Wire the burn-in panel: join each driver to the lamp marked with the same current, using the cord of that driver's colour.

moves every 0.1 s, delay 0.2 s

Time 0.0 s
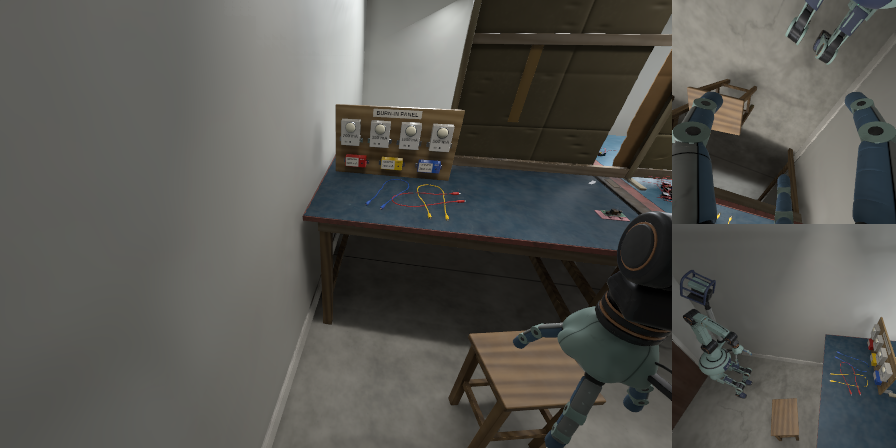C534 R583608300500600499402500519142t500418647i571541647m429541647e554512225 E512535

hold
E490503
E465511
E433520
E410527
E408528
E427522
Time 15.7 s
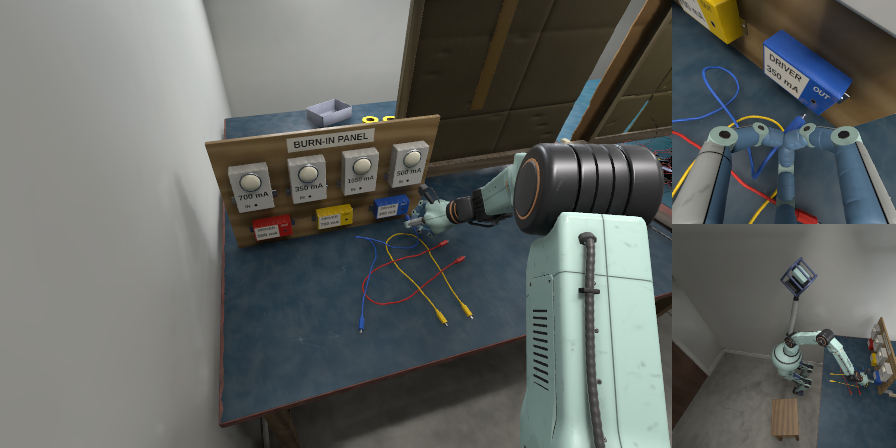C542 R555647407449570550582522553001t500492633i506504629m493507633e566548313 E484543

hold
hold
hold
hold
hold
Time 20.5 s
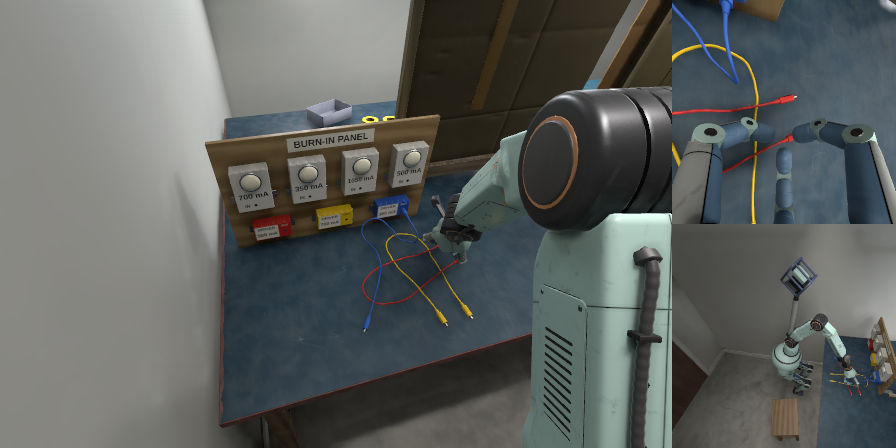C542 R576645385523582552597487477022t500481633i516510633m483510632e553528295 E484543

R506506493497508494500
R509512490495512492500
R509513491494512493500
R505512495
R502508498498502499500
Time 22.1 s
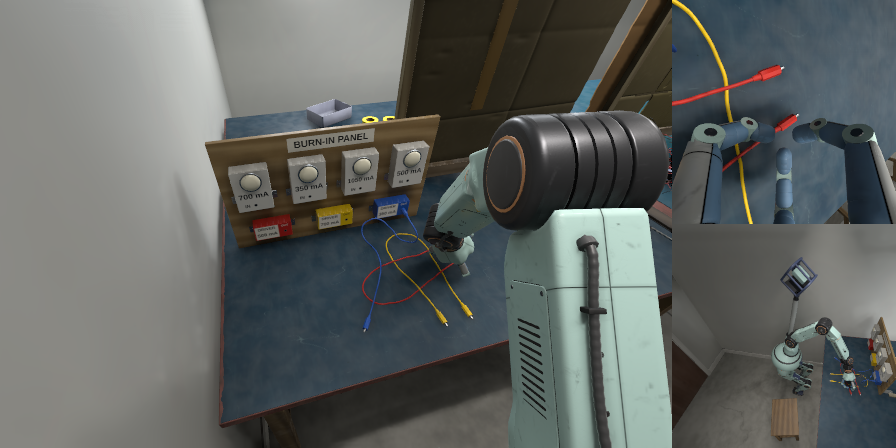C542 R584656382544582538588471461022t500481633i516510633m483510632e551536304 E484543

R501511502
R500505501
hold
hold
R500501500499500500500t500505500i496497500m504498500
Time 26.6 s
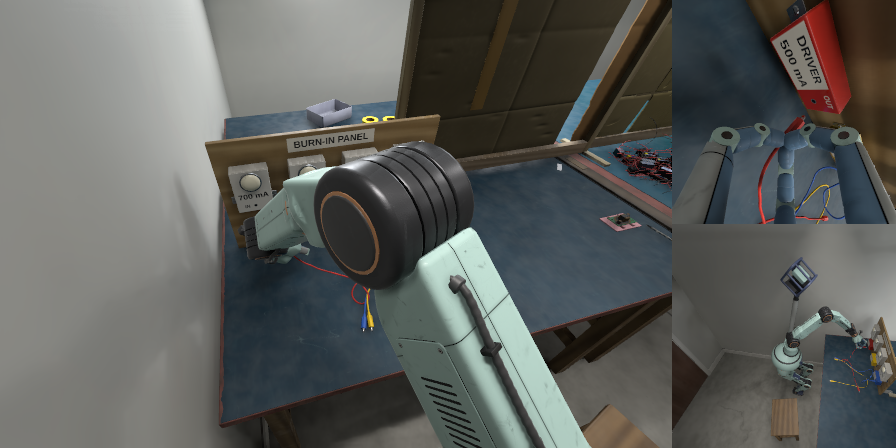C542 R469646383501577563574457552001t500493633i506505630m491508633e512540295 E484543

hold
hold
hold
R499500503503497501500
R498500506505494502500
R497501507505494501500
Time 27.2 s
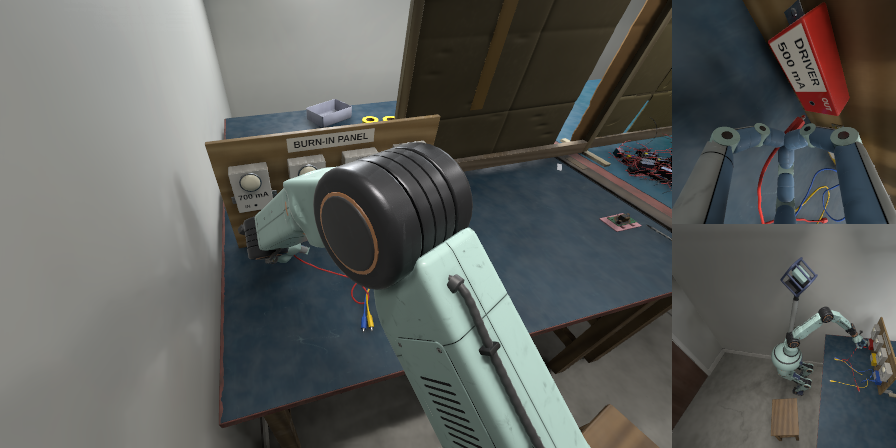C542 R468646384499576565574457552001t500493633i506505631m491508633e513541296 E484543

R497500507504496501500
R497500506
R498500505
R499500505
R499500506
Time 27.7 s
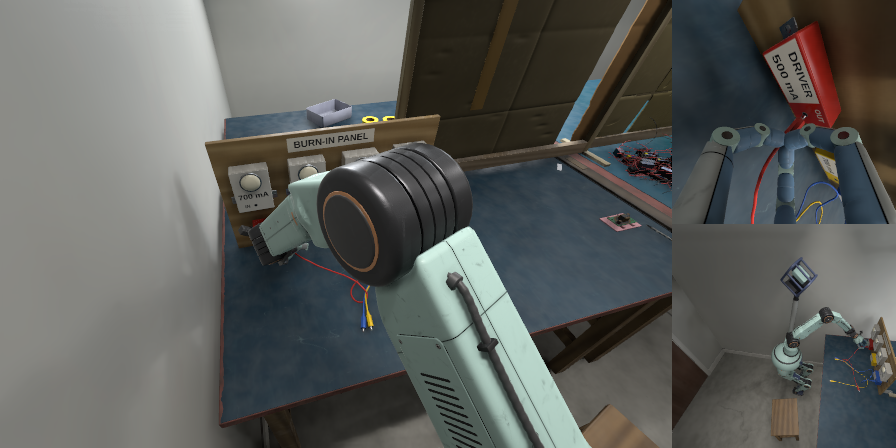C542 R467646388493572569571455554001t500493633i506505631m491508633e513541297 E484543

R498500507t500510493i492494494m510491491
R498500508t500511492i491493493m512491490
R498499509t500512491i490493492m513490488
R498499510i490493491m514490487
R498500510
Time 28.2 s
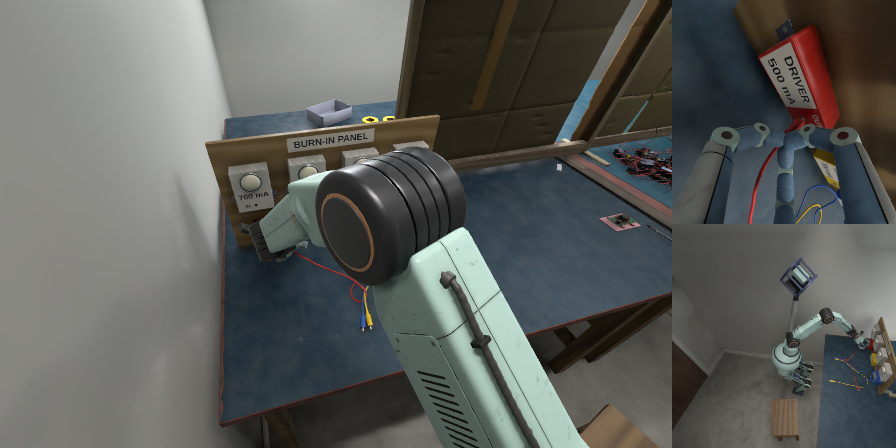C542 R466646390493572569571455554001t500493634i505505630m491507633e512543298 E484543

hold
Rt500513491
hold
R499501505
R500501502
R501501498
R501501498
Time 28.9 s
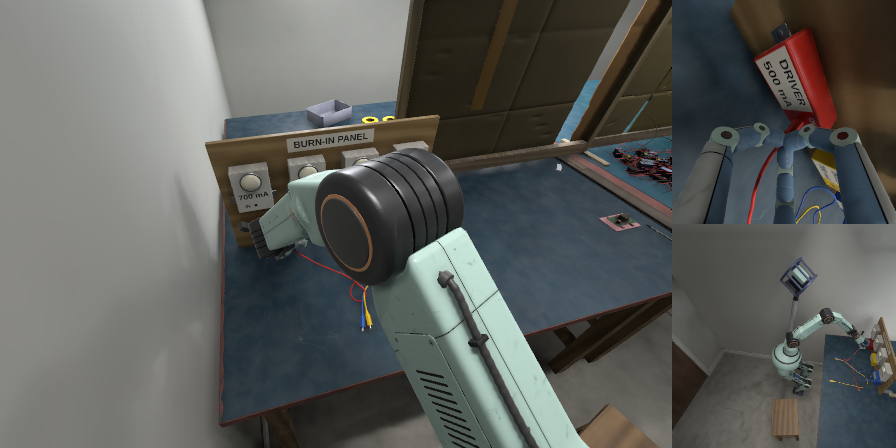C542 R466646391493572569571455554001t500493633i505505630m490507633e512543299 E484543

R501500498t500511492i492493494m512491490
Rt500510493i493494495m511491491
hold
Rt500511492i492493493m512490489
Rt500512491i490492492m513489488
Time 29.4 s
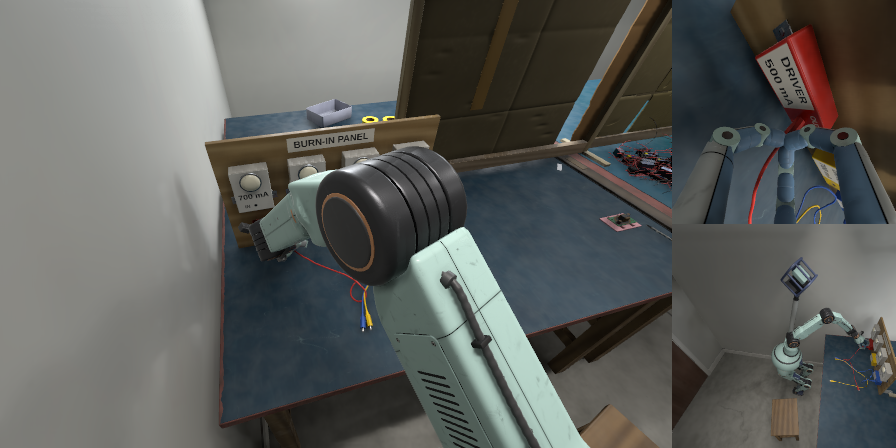C542 R466646390493572569571455554001t500493634i505505630m491508633e513543298 E484543

Rt500513490i489492491m514489487
Ri490492491
Rt500508493i494494494m510492490
R500500498t500497497i503499499m501497496
R501500497t500488500i510504502m493501499
R501499494t500487500i511505502m491502499
R503494486499499499500t500490500m491503501
R508488478498497498500t500496499m496502501
R521486471497490495500t500500499
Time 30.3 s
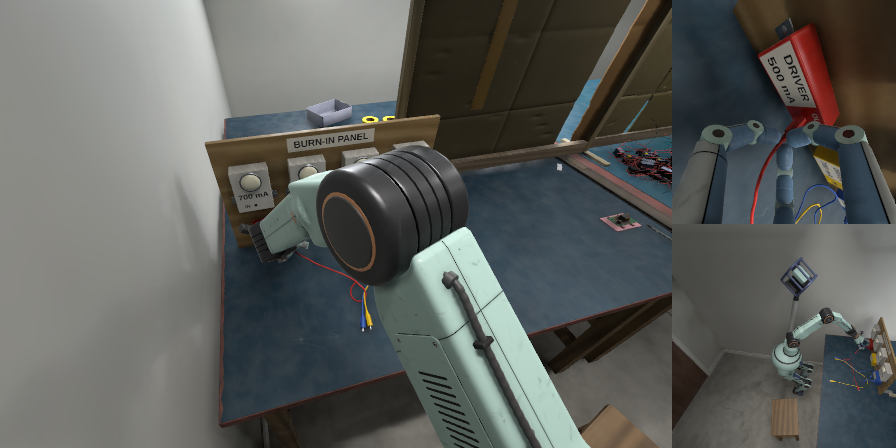C542 R467646389493572569571455554014t500484633i512507632m487508632e513542297 E484543

R535487468496482491500
R548492474496473486500
R556497481496466483500
R558501486497461482500
R555504488497459483500
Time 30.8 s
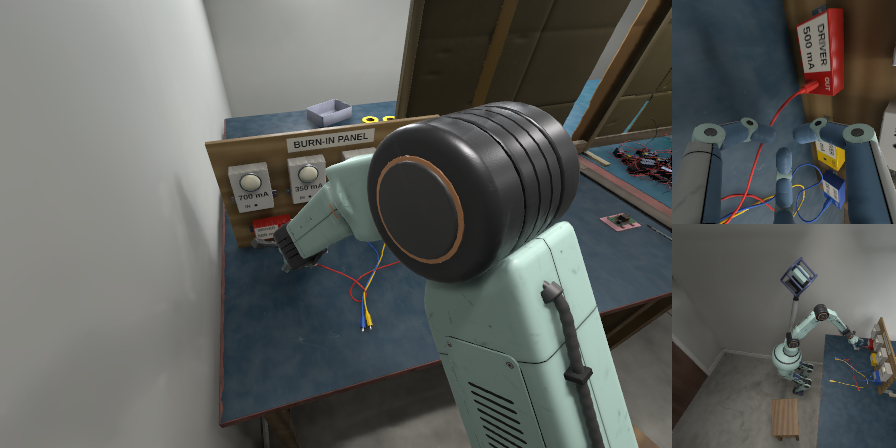C542 R481640375486577563547450572022t500481632i516510632m483510633e525528288 E484543

R554506489497458483500
R551506490497458484500
R548505492497458485500
R546504493497458486500
R544504493496457487500
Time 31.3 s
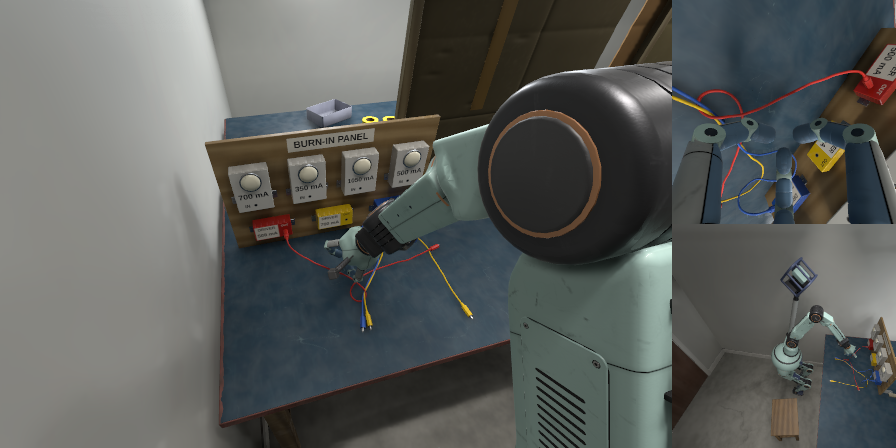C542 R512641367470587539460452578022t500481632i516510632m483510633e542522286 E484543

R542503494495457488500
R541503495494457488500
R541503495492457489500
R542503494490457490500
R542504494489458490500
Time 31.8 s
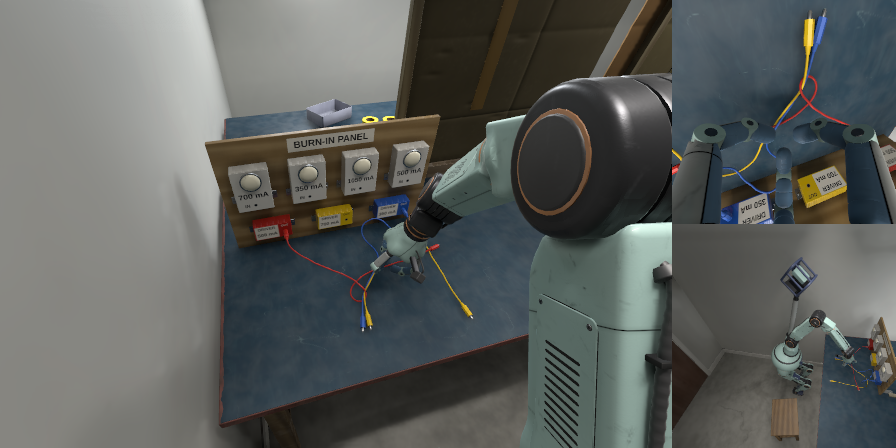C542 R533643362471595509410469530022t500481632i516510632m483510633e548526292 E484543

R543505494486459491500
R545505494483461492500
R547506494481464493500
R546508493481470494500
R540511494483478495500
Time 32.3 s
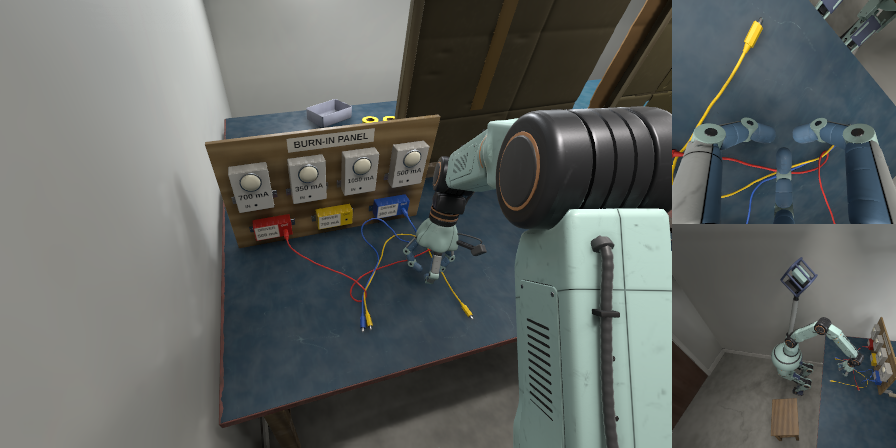C542 R558645357494595471410482460022t500481632i516510632m483510633e553536304 E484543

R530513496486486497500
R518513498491492498500
R508512499495496499500
R502508500
R500506500
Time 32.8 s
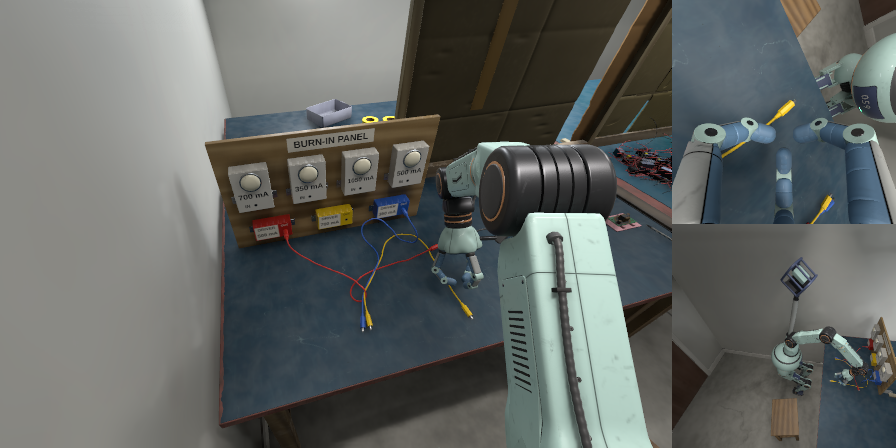C542 R578650353515583447428472436022t500481632i516510632m483510633e557550315 E484543

R500503500500500499500
hold
hold
R502506492
R505513485
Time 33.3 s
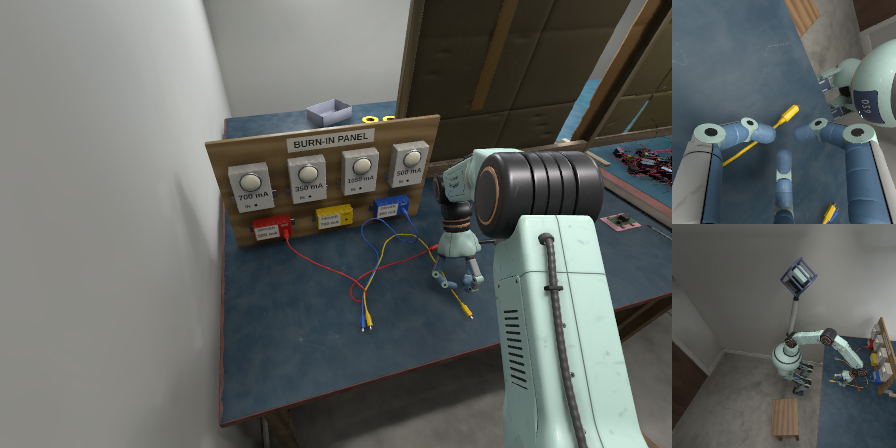C542 R578652353517582445429472436022t500481632i516510632m483510633e557552317 E484543

R506517485
R505518488
R502516493
R501512497
R500506499499500501500
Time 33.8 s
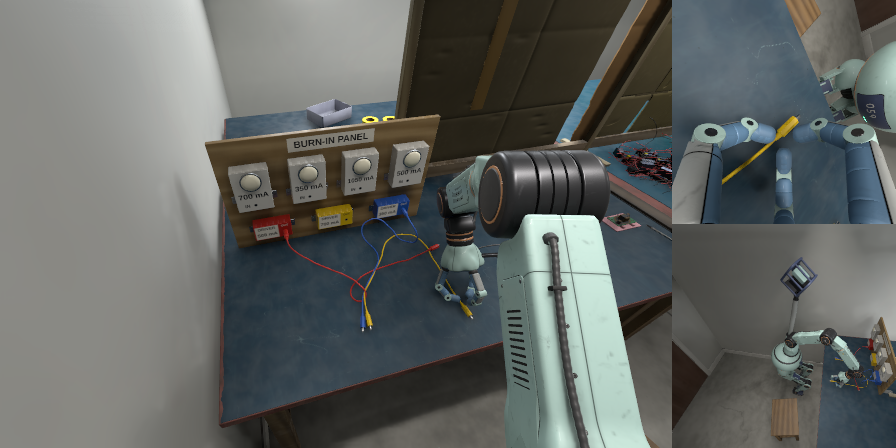C542 R581659347516582445429471436022t500481632i516510632m483510633e558552316 E484543

R500502500
Rt500499501
hold
Rt500504501i496497500m504497500
R500503500
Rt500505500i496497500m504497500
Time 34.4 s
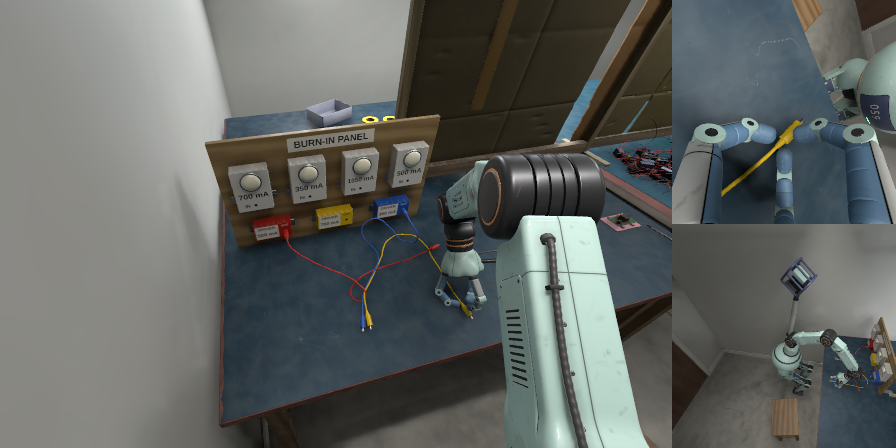C542 R581662347516582445429471436022t500482632i516510632m484510633e559553317 E484543

R499504499t500504500i496497500m504497500
R499504499t500504500i496498500m504497500
R499505499t500504501i499500500m504497500
Rt500504500i500501500m500500499
Rt500504500
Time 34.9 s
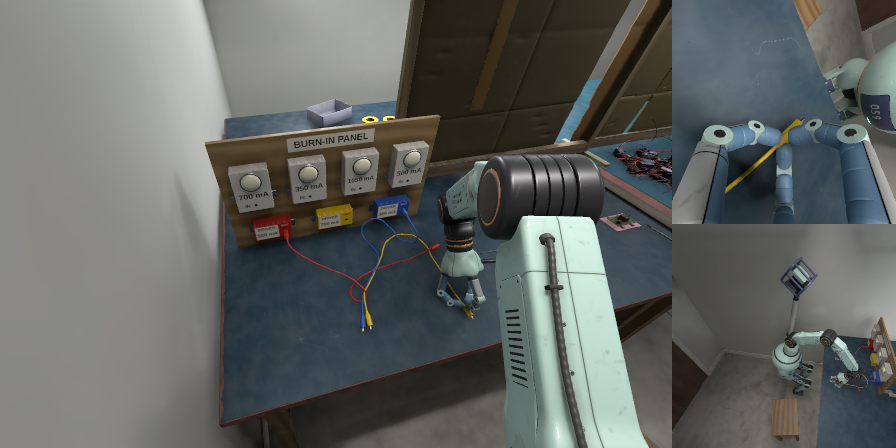C542 R581662347516582445429471436009t500489632i513506632m490506633e559554318 E484543

Rt500501499i497499499m503497498
Rt500502498i494497497m505495497
hold
hold
R500504499i497499500
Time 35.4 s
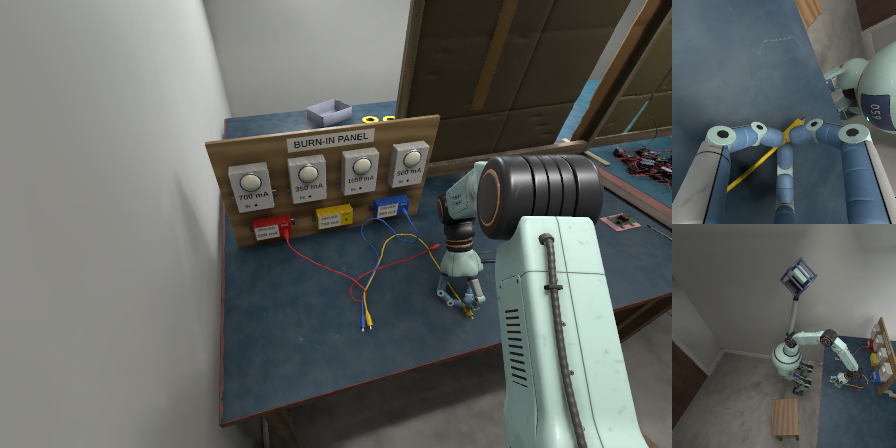C542 R581662347516582445429471436007t500491632i513507631m491507632e559554318 E484543

hold
hold
R499489499502501499500
R497474501506504499500
R487467507512517500500t500504498i498499500m505496497
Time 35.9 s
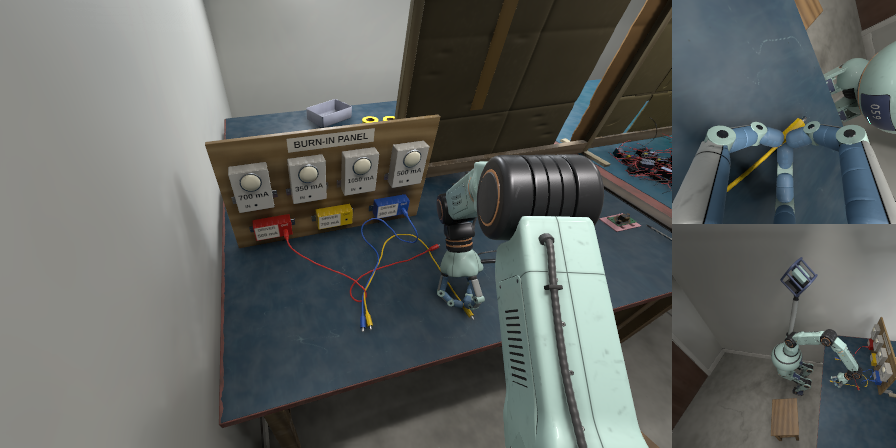C542 R581662347516582445429471436005t500490632i510506630m491506632e559554317 E484543

R476469513517531501500i497498499m506496496
R471478517516539502500t500505497i496498498m507495495
R470488517513542504500t500506496i495497497m508494494
R471494518510545505500t500507496
R472497516507545506500i496498498m509493493
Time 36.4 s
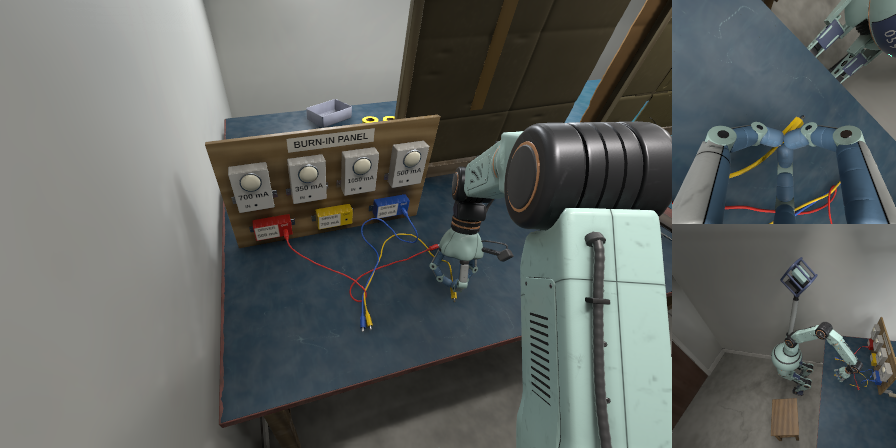C542 R569648353494593465406483472002t500491633i507504629m492507633e558540307 E484543

R474499516504545507500t500508495i496497497m510492492
R475500515501545508500i495497497
R475500514498546510500t500509494i494496496m511491490
R475500513496546511500
R475500514495545511500t500510493i493496495m513490489
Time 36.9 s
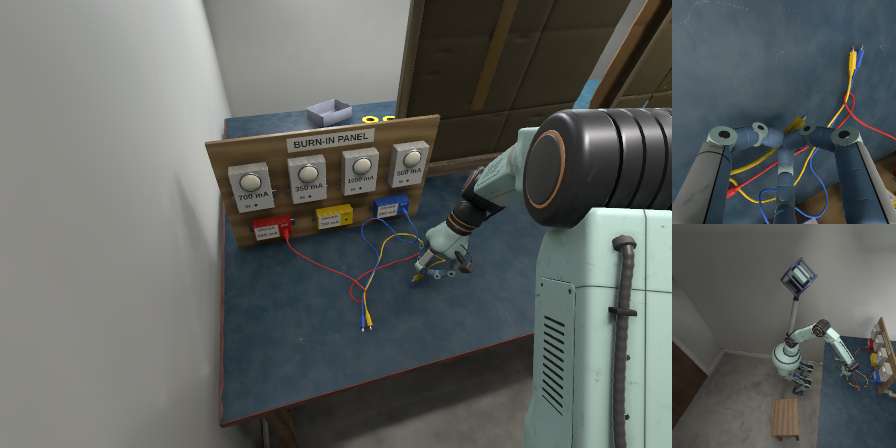C542 R554647362464593492418473550001t500492633i506504629m492507633e559535302 E484543

R475500514493544511500
R475500514491543513500t500511492i492495494m514489488
R474500514490543514500i491494493m515489487
R472500515489542514500
R471500516488542515500
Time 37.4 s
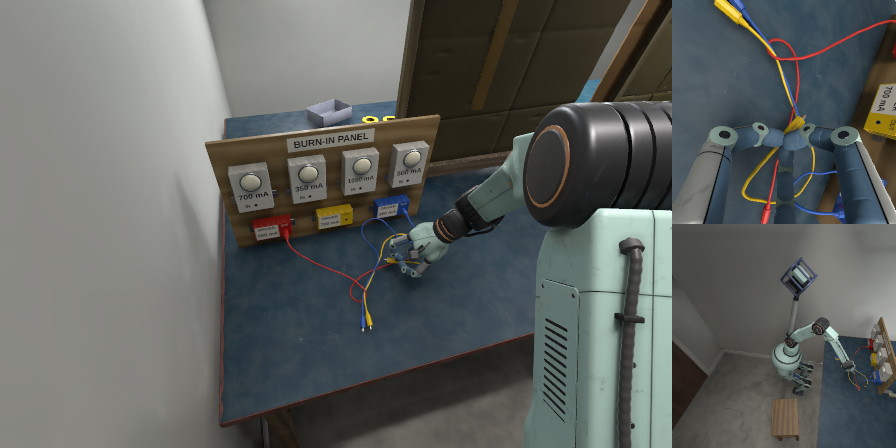C542 R538647372449584520498476597001t500492633i506504629m493507633e556532300 E484543

R470501517488541516500
R468500520488540517500
R467500523488537517500
R467500526490533517500
R472500527494523513500
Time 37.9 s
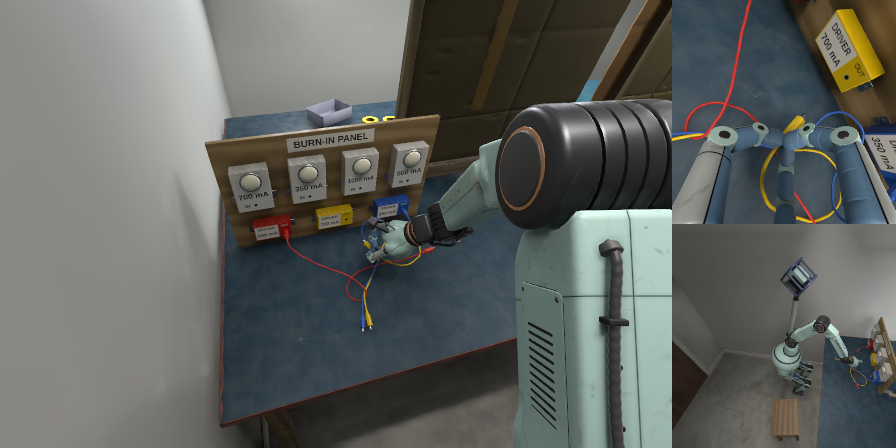C542 R523646381448576539564504577000t500492633i506503629m493507634e551532300 E484543

R480500526498513508500
R488500520500506505500
R494500514502502502500
R498500508t500510493i492496495m513490489
R499500504t500509494i494497496m511491490
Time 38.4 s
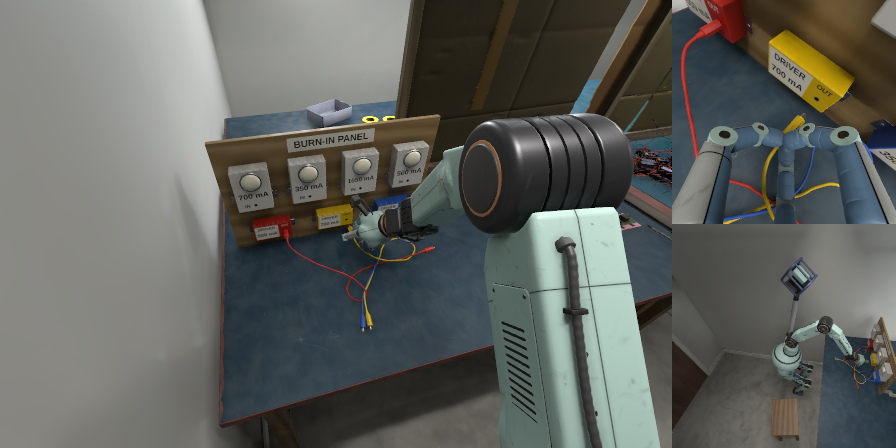C542 R511646395449571549582522553000t500492633i506503629m493507634e545538305 E484543

R499499503
hold
hold
hold
R500500503500499500500
R499499506500498500500
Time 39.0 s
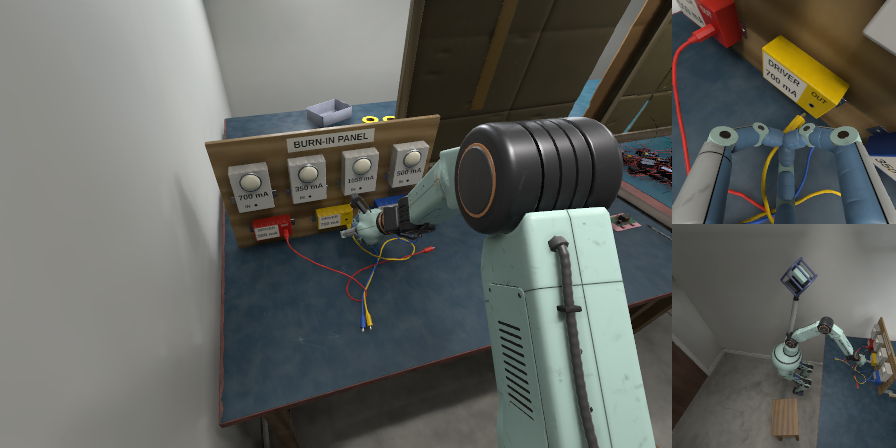C542 R511646396449570550582522553001t500492633i506504630m493507634e545539306 E484543

R499499507499498500500
R498499507
R498499506
R498499506500499500500
R499500506
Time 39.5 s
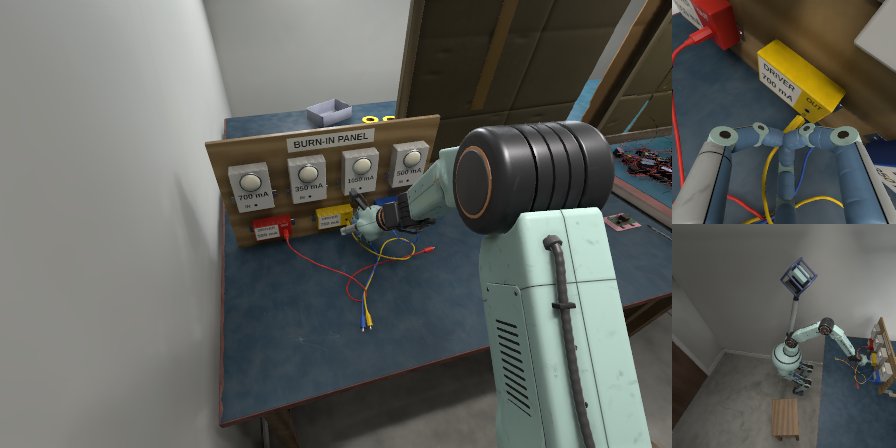C542 R511646399448571548581522555001t500492633i506504630m493507634e545540307 E484543

R499500507t500510493i493496495
R498500507i492495494m513490488
R497500508t500512492i491495493m514489487
R497500511t500512491i490494492m515489486
R497501512
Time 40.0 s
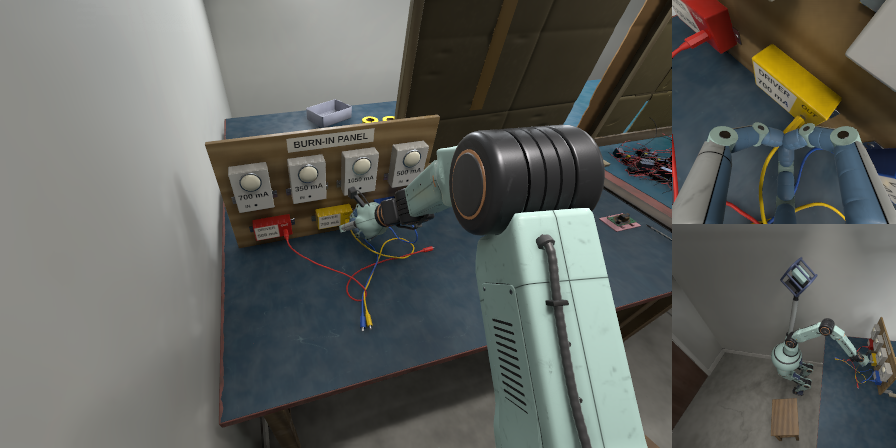C542 R510646401447571547580523555001t500492633i506504629m493507634e545542309 E484543

hold
hold
hold
R499500503
R500500498
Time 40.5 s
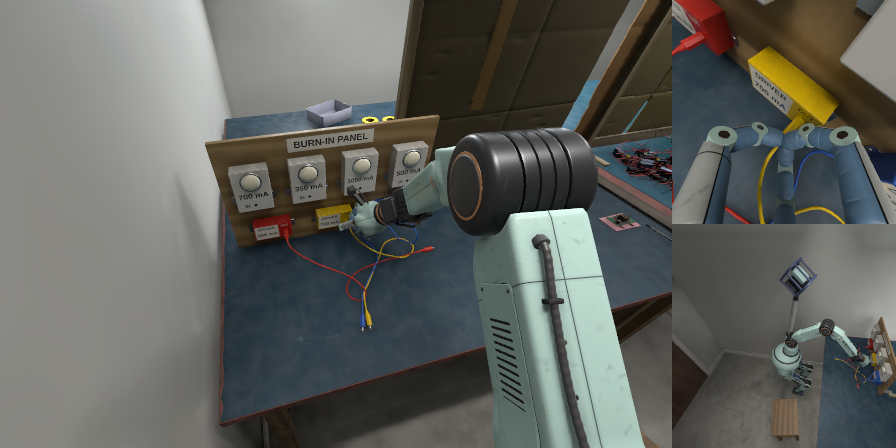C542 R509646403447571547580522556001t500491633i505503629m492506634e545543310 E484543

R500501498
R500501498t500511492i493496494m513490488
Rt500509494i494497496m511491490
Ri494496495m512490489
Ri494496496m511490490
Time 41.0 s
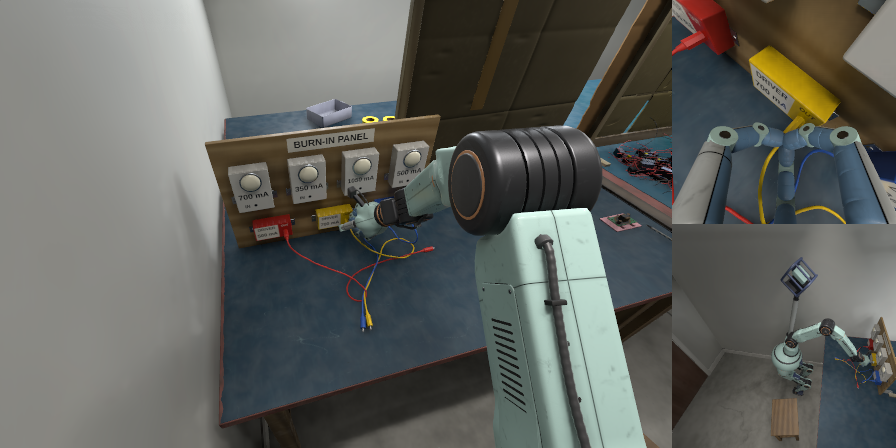C542 R510646402448571548580522555000t500492633i506504630m493507634e545542309 E484543

Rt500509493i493496495m512490489
Rt500508494i495497496m510491490
R501499499t500500497i501500500m502495495
R501499497t500492499i508504502m494500498
R501500496t500489500i510506503m490502499
R505497491499501500500t500489501m489504500
R513492482498503499500t500495500m494503500
